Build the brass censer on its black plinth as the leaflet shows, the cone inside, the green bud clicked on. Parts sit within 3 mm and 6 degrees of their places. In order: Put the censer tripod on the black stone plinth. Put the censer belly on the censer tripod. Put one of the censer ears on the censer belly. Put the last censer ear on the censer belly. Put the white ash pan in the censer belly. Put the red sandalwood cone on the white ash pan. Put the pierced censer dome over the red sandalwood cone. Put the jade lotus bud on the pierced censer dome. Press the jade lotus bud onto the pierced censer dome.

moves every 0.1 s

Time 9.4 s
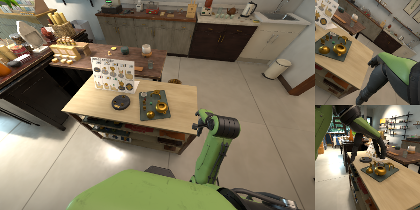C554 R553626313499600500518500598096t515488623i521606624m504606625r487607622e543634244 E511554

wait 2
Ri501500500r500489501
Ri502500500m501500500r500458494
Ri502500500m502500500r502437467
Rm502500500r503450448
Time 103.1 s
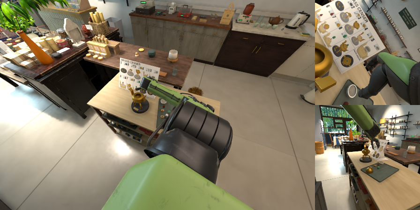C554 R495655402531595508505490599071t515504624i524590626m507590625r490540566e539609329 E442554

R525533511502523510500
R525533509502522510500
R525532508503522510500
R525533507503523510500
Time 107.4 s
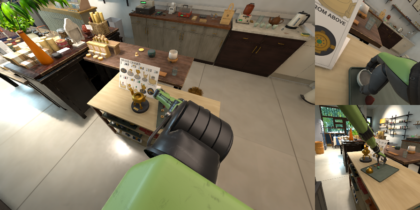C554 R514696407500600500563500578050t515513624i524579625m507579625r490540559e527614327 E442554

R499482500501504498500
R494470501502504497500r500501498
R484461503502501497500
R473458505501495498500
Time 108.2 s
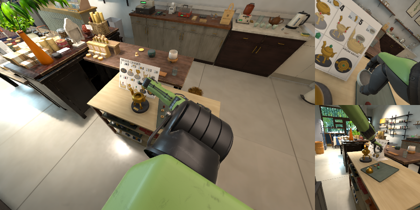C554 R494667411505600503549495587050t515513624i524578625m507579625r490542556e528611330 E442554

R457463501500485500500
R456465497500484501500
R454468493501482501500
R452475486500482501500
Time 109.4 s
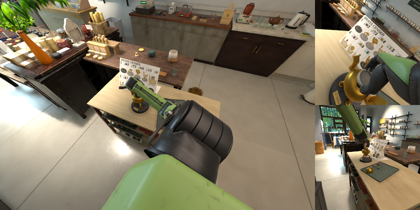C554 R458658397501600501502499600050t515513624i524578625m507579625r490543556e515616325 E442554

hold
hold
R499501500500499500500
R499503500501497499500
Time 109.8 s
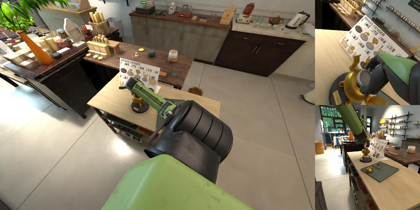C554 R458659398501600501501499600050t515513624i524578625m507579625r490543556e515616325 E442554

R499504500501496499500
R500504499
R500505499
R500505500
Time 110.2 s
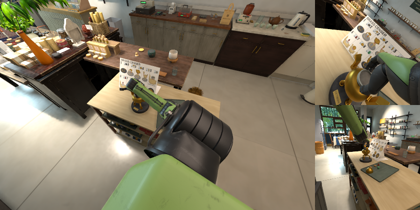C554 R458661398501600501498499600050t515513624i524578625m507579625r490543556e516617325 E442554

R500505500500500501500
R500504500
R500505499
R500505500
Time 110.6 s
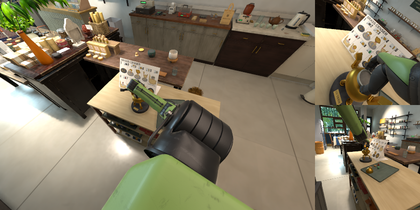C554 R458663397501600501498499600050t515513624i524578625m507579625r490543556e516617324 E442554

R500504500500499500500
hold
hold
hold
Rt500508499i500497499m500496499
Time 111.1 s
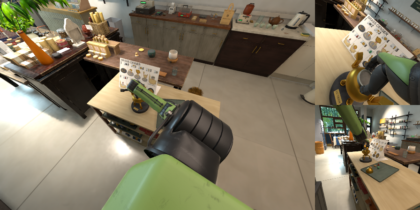C554 R458663398501600501497499600050t515513624i524578625m507579625r490543556e515617324 E442554

Rt501500500i500501500m500499500
Rt500498500i500502500m500501500
Rt500497500i500503500m500503500
Rt500497500i500504500m500504500
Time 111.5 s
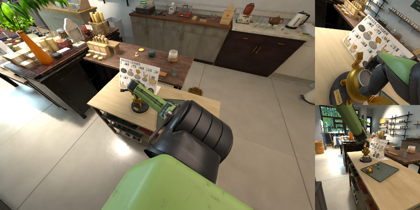C554 R458663398501600501497499600055t515511624i524580625m507580625r490543556e515617324 E442554

Rt500493500i500507500m500508500r500499502
Rt500495500m500509500r500498506
Ri500504500m500508500r500498508
Rm500502500r500498506
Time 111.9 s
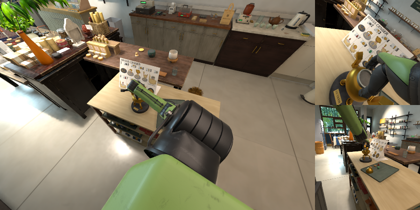C554 R458663398501600501497499600068t515505624i524587625m507590625r490541561e516617324 E442554

Rm500499500r500499504
R499496499m500498500
R499490499500501500500t500501500r500500502
R500483500500501499500m500499500
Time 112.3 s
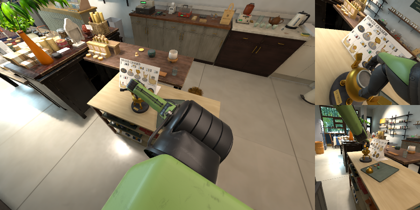C554 R458661397501600501498499600068t515505624i524588625m507589625r490540566e516617324 E442554

R500478500501501499500
R500478500501500499500
R500482500501500499500
R500488500
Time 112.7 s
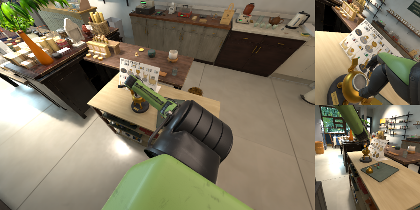C554 R458653398503600503498497600067t515506624i524588625m507588625r490540566e516616326 E442554

hold
hold
hold
R505495507502502501500t500509500i500491500m500492500
R512491515504504501500t500512500i500487500m500488500
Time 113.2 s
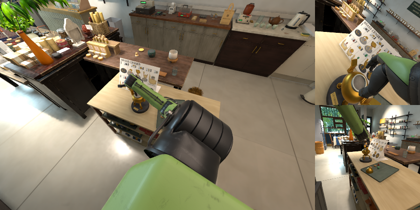C554 R458652398503600503499497600067t515506624i524588625m507588625r490540566e516615327 E442554

R523488522506506500500t500512500i500488500m500488500
R533490524506509500500t500510500i500490500m500488500
R542498521505511499500t500508500i500495500m500495500
R547507513503513498500t500502500i500496500m500495500
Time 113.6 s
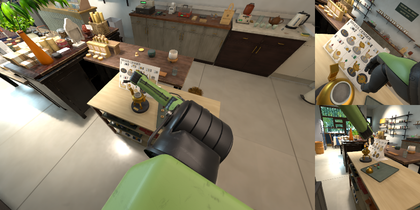C554 R471648408504599511511488599035t515522624i524571625m507572625r490540566e524611330 E442554

R547518503501514498500i499500500m500499500
R544525494500515499500t500503499i499497499m500496499r500500499
R540530487499514500500t500502500i500499500m500499500r500501500
R539531483499514501500t500504500i500498500m500498500
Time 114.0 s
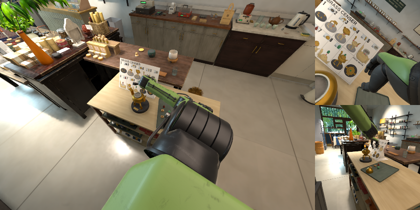C554 R489658406507599511531488594030t515524624i523569625m507569625r490540566e535611329 E442554

R538532481500515502500t501508499i500496500m500496499r500501498
R537533480500515502500t500499500i500501500m500501500r500499500
R535533480499515502500t500497500i500502500r500499501
R534534480499515501500
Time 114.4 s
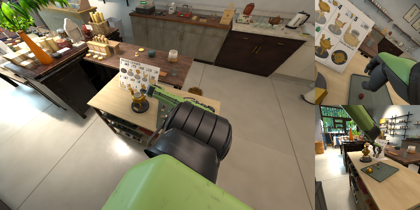C554 R504671398506599509550489586028t515526624i523569625m507569625r490540566e543612324 E442554

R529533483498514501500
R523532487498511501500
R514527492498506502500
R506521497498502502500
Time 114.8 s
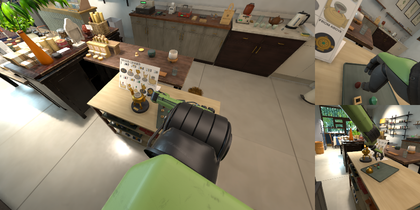C554 R513683393506600506563492577031t515524624i523570625m507570625r490540566e545615320 E442554

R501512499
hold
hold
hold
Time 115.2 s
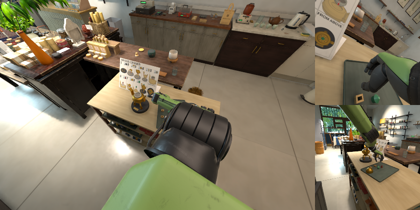C554 R514687392504600504563494577031t515524624i523570625m507570625r490540566e544616319 E442554

hold
R501500500500502500500
R503500499500506500500
R505500497500509500500
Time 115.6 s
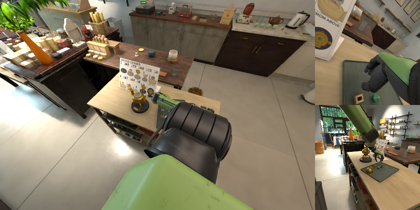C554 R514687392504600504566494575031t515524624i523570625m507570625r490540566e543616319 E442554

R507499496500511499500
R510499494501510499500
R511500494501507499500
R511500494501502499500
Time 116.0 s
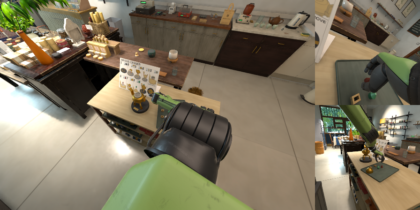C554 R518687390506600505575492566031t515524624i523570625m507570625r490540566e543616319 E442554

R508500495501498499500
R504499497
hold
hold
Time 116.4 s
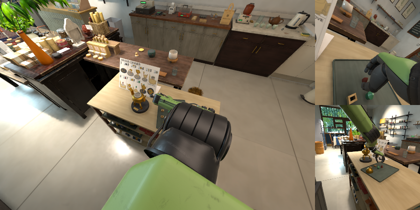C554 R520687389507600506574491567031t515524624i523570625m507570625r490540566e546615318 E442554

hold
hold
hold
R500495500e500495500
R500486500e500486500
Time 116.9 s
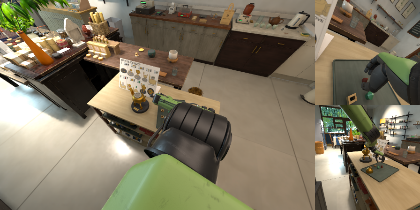C554 R520687389507600506574491567031t515524624i523570625m507570625r490540566e546616318 E442554

R500478500e500479500
R500475499e501476500
R500477499e500477500
R500483500e499482500
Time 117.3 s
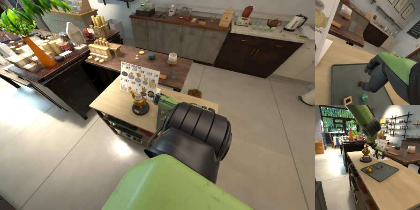C554 R520687389507600506574491567031t515524624i523570625m507570625r490540566e546616318 E442554

hold
hold
hold
hold
R501500500500499500500
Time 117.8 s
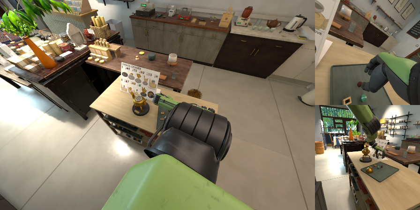C554 R520687389507600505574491567031t515524624i523570625m507570625r490540566e546615318 E442554

R503502500500495500500
R507505500500490500500
R511509500500484500500
R514512500500480500500
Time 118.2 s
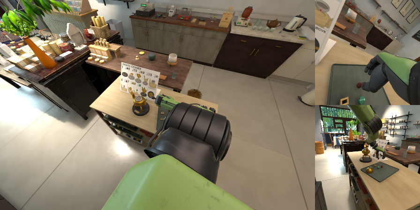C554 R522689389507600506567491573031t515524624i523570625m507570625r490540566e551614317 E442554

R514515499500480501500
R513516499499483501500
R507518499498490501500
R503518500498496501500
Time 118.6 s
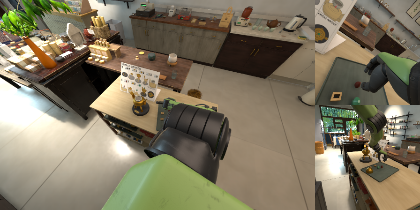C554 R527696389504600506545493589031t515524624i523570625m507570625r490540566e556612315 E442554

R500512500
hold
hold
hold
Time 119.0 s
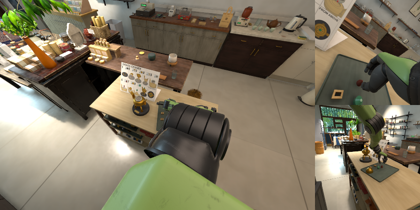C554 R528699389503600505545494589031t515524624i523570625m507570625r490540566e555613314 E442554

hold
R499506500499499501500
R500514501
R500521500497499502500
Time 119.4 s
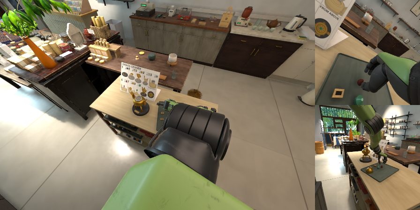C554 R527701389502600504544495590031t515524624i523570625m507570625r490540566e553615314 E442554

R500522501
R501519501498499501500
R501514500498500501500
R500507500
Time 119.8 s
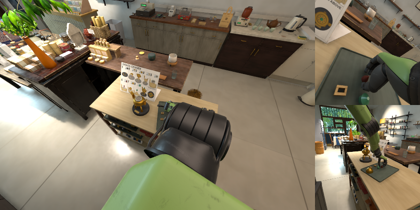C554 R528710389500600500543500590031t515524624i523570625m507570625r490540566e546618314 E442554

hold
hold
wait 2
R500500500t500504500i500497500m500496500
Ri500496500m500495500
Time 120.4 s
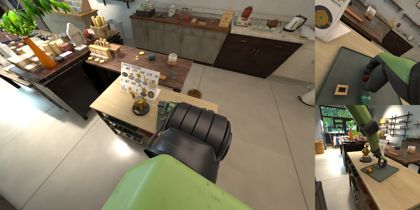C554 R528711390500600500544500590030t515524624i523569625m507569625r490540566e546618314 E442554

Rt500504500m500495500
Rt500503500i500496500m500495500
Rt500503500i500496500m500495500
Rt500503500i500496500m500495500
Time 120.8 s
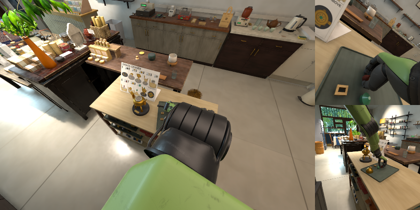C554 R528711390500600500544500590020t515529624i523565625m507563625r490540566e546618314 E442554

Rt500503500i500496500m500495500
Rt500499500i500496500m499500500
Ri500496500
Ri500496500m500501499
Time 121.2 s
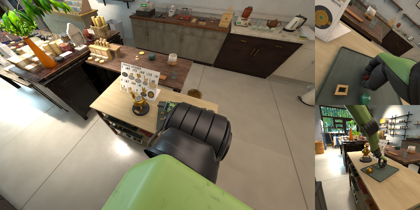C554 R528711390500600500544500590016t515529624i523560625m506560626r490540566e546618314 E442554

Ri500496500
Ri500499500
Rt500506499i500499499m500498499r500500499
Rr500500497
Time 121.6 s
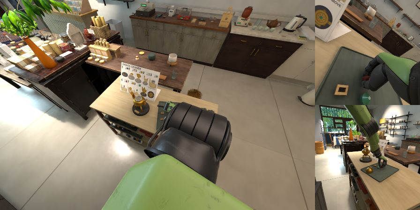C554 R528711390500600500544500590015t515529624i524557625m506561625r490540566e546618314 E442554

Rt500505499m500498500
Rr500500497
Rt500503500r500501498
Rt500503499i499498499m500497499r500501498
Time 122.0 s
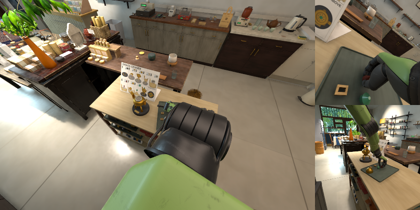C554 R528711390500600500544500590014t515530624i524558625m506560625r490541562e546618314 E442554

Rt500504499r500501498
R500498500i500497500
R500489499501500499500i500498500
R498477500503500499500
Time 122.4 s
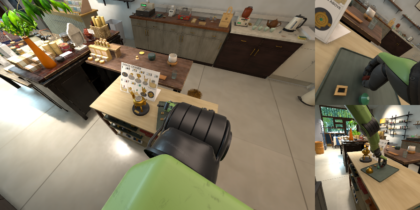C554 R528709389500600501544499590013t515530624i524557625m507560625r490541561e547617314 E442554

R489467503504499498500
R477463508504497498500
R464466512502495498500t501506499i499498499m500496499r500501499
R457471516501493498500i499497499r500501498
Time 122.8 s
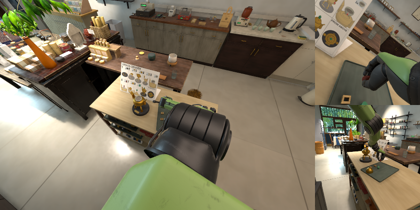C554 R517693394503600506539494592013t515530624i523557625m507559625r490542560e551614317 E442554

R454473517500492499500t501507499
R454472517500492499500t500505499i500498500m499498499
R455470516501492500500
R455469516501492500500m500497499r500500501
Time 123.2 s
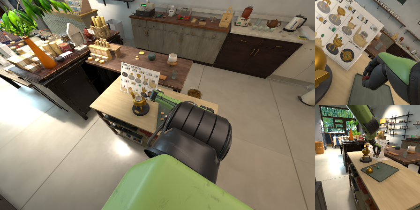C554 R501683400503600507530493595013t516530624i524557626m506560625r490542559e542615321 E442554

R456468514500491499500
R455468512500491499500
R454469508500490500500
R453471502499490500500
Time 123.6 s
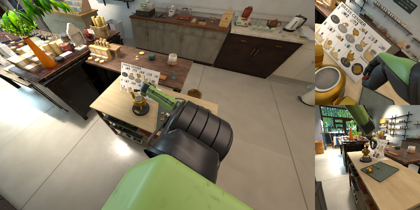C554 R480669405503600507515492599013t516530624i524557626m507560625r490542560e531615325 E442554

R452476493498489500500
R451483486497489501500
R456494483496489501500
R464504484496490502500
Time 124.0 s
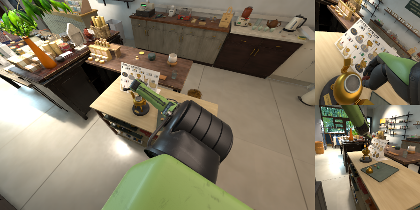C554 R462663400502600503500497600013t516530624i524557626m507560625r490542560e519616325 E442554

R479515489497493502500
R493519496
R500514499
hold
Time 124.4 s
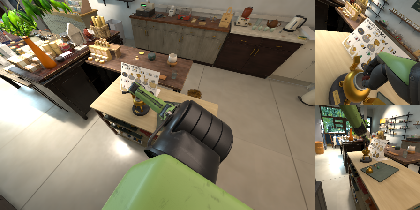C554 R458669398500600501495499600013t516530624i524557626m507560625r490542560e515618323 E442554

hold
hold
hold
R499502501
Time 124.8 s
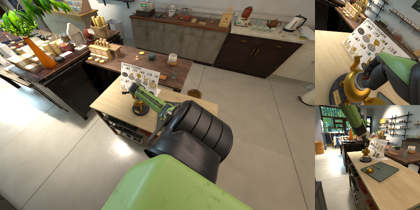C554 R458669398500600501495499600013t516530624i524557626m507560625r490542560e515618323 E442554

R499504501500500501500
R499505501
R500506500
R500505500
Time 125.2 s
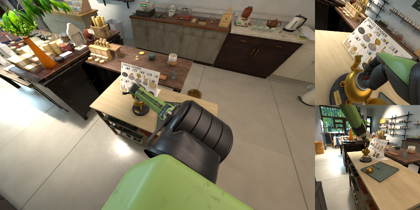C554 R458671398499600501495499600013t516530624i524557626m507560625r490542560e515618323 E442554

R500505500499500500500
R500505500
R500505500
hold
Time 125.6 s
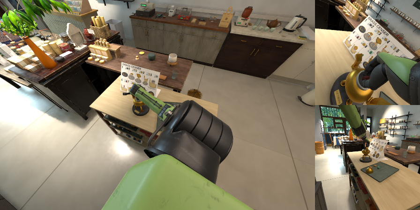C554 R458673398499600500495500600013t516530624i524557625m507559625r490542560e514618322 E442554

hold
R500501499
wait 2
Rm499496498
Rt500503499i500499499m500498499
Rt500499500i500499500m501500500
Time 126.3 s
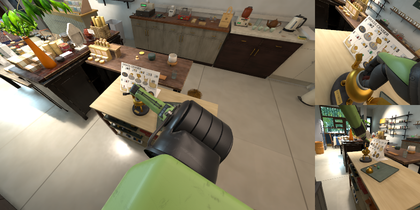C554 R458673398499600500495500600013t515530624i524557625m506559625r490542560e514618322 E442554

Rt500498500i500502500m501502500
Rt500497500i500503500m500503500
Rt500497500i500505500m500504500
Rt500496500m500504500
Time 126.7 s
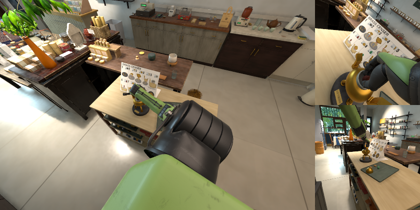C554 R458674398499600500495500600017t515528624i524560625m507561625r490542560e514619322 E442554

Rt500495500i500503500m500505501
Rt500495500m500505501
Rt500494500m500505501
Rt500494501i500501500
R500496500
R500488500501501500500t500494502i500501501m500505502
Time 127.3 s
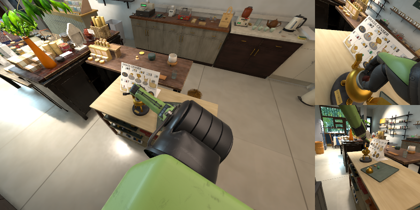C554 R458673398499600500495500600023t515526624i524563625m507564624r490542560e514618322 E442554

R500478500501501499500t501494501
R500471500502501499500t500501500i500503500m499500500r500499502
R499470500502501499500t500506499m500498499r500499504
R499477499501500499500r500499505
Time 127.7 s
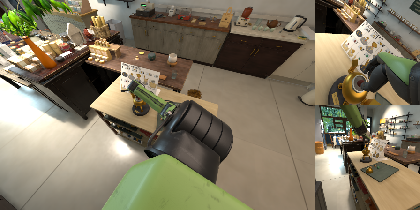C554 R458663398500600502497498600028t515523625i524565626m506567626r490541562e516617324 E442554

R499485500501500499500r500499504
Rt500502500
R500498500
hold
hold
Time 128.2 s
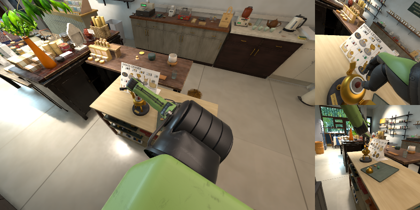C554 R458659398501600503497497600024t516527624i524566625m507566625r490540565e516617325 E442554

R506504497498504500500t499491500i500509500m500509500
R513509493497510501500t499483500i500517500m500517500
R519511487496516502500t500476500i500524500m500524500r500500501
R523511483495520503500t500478500i500522500m500521500
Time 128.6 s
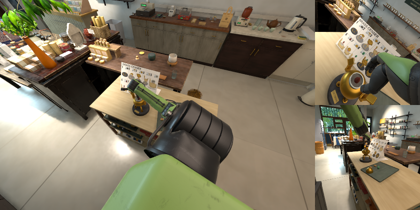C554 R462662395499600499509501600056t515512625i524583626m507583625r490540566e519617324 E442554

R530512479497523503500
R537513478499524503500
R543515477500525501500
R544517477500524500500
